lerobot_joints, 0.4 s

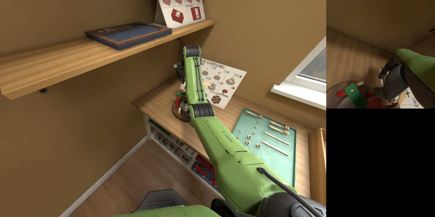R joints 64 2 61 -91 -18, 729 -185 246, -3 -19 -98, 97 22 -7, 13, tips 15 27 124, 15 67 126, 6 44 74, -10 40 65. Torso joints 668. Base. Camera 129 -8 642, 68 -6 -73, -9 -100 0
{"j1.pos": 64.0, "j2.pos": 1.6, "j3.pos": 61.2, "j4.pos": -90.9, "j5.pos": -17.8, "grip.pos": 13, "thumb_x.pos": 14.9, "thumb_y.pos": 27.4, "thumb_z.pos": 124.2, "index_x.pos": 14.9, "index_y.pos": 66.9, "index_z.pos": 125.7, "middle_x.pos": 5.8, "middle_y.pos": 43.7, "middle_z.pos": 74.3, "ring_x.pos": -9.6, "ring_y.pos": 40.3, "ring_z.pos": 65.5, "t1.pos": 667.7, "forward.pos": 0.0, "left.pos": 0.0, "turn_left.pos": 0.0}

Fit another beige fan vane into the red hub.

{"j1.pos": 67.2, "j2.pos": 3.1, "j3.pos": 62.7, "j4.pos": -95.8, "j5.pos": -18.8, "grip.pos": 13, "thumb_x.pos": 15.1, "thumb_y.pos": 27.7, "thumb_z.pos": 124.3, "index_x.pos": 14.7, "index_y.pos": 66.8, "index_z.pos": 125.7, "middle_x.pos": 5.7, "middle_y.pos": 43.9, "middle_z.pos": 74.5, "ring_x.pos": -9.6, "ring_y.pos": 40.3, "ring_z.pos": 65.6, "t1.pos": 667.7, "forward.pos": 0.0, "left.pos": 0.0, "turn_left.pos": 0.0}
